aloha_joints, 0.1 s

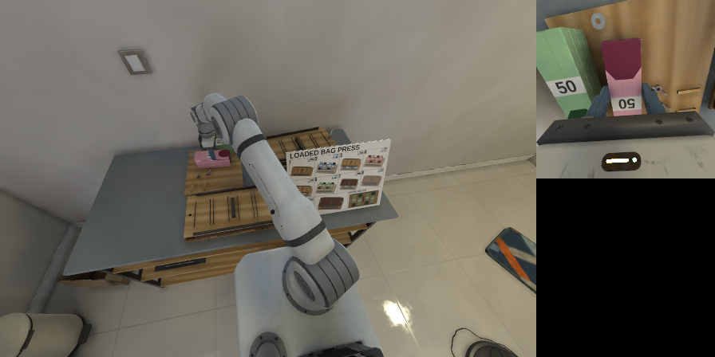R joints -24 59 63 0 57 119, 694 286 82, 0 1 -100, -100 9 0, 49. Torso joints 482. Base. Head -10 53. Camera -4 137 755, 59 -11 -80, -18 -98 0
[-0.422, 1.035, 1.106, 0.008, 0.999, 2.082, 0.45, 0.482, 0.000, 0.000, 0.000, -0.178, 0.929]

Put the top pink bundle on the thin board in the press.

[-0.423, 1.008, 1.109, 0.007, 1.023, 2.082, 0.44, 0.482, 0.000, 0.000, 0.000, -0.178, 0.929]
